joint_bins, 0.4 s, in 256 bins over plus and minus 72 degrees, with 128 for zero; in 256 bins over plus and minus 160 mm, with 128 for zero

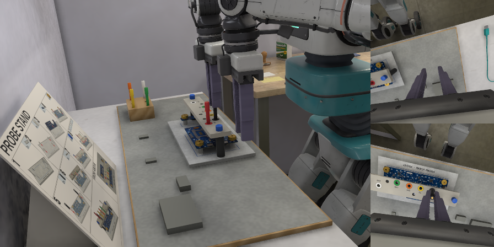R joints 102 4 -91 92 102 -90 78, 386 57 147, 0 0 -100, -17 99 0, 11. L joints 116 72 -102 118 -77 97 -134, 375 327 165, 0 0 -100, 0 100 0, 34. Torso joints 313. Base. Camera 550 1031 461, -7 -93 -35, -99 11 -9

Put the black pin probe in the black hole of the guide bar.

128 128 128 128 128 128 128 50 128 128 128 128 128 128 128 68 128 128 128 128
